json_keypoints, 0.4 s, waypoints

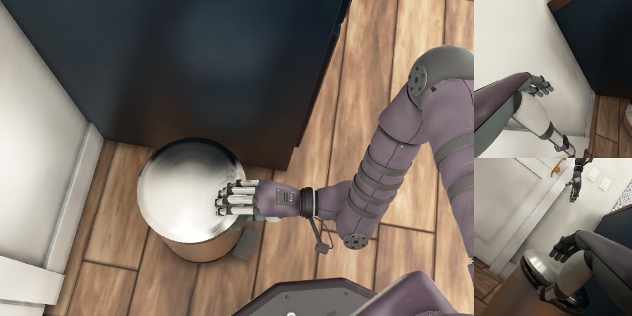R 463 -72 385, 44 59 -68, 41 55 73, 65, tips 15 2 140, 21 82 141, 4 82 140, -12 83 136, -27 86 121. L 650 258 800, 0 0 -100, -100 0 0, 114, tips 15 24 137, 21 -109 141, 4 -109 141, -13 -110 136, -28 -111 118. Camera 271 57 1389, 28 -19 -94, -57 -82 0
{"right": {"points": [411.0, -141.9, 467.5, 445.8, -94.8, 354.3, 480.8, -48.3, 416.6], "thumb": [15.3, 1.7, 139.7], "index": [20.9, 82.2, 140.6], "middle": [4.1, 81.9, 140.4], "ring": [-12.5, 83.2, 136.0], "little": [-27.3, 85.5, 120.7]}, "left": {"points": [650.6, 257.6, 920.3, 583.3, 257.6, 800.4, 717.5, 257.6, 800.2], "thumb": [15.0, 24.4, 137.4], "index": [21.1, -109.2, 140.6], "middle": [4.0, -109.3, 140.5], "ring": [-12.5, -110.0, 135.9], "little": [-28.1, -111.1, 118.1]}}

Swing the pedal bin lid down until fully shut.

{"right": {"points": [411.1, -141.7, 457.7, 445.8, -94.8, 344.5, 480.8, -48.3, 406.4], "thumb": [14.3, 1.9, 139.8], "index": [20.9, 81.4, 140.7], "middle": [4.0, 82.2, 140.1], "ring": [-12.5, 83.0, 136.0], "little": [-27.3, 84.8, 120.7]}, "left": {"points": [650.1, 257.7, 920.1, 582.8, 257.7, 800.2, 717.0, 257.7, 800.0]}}
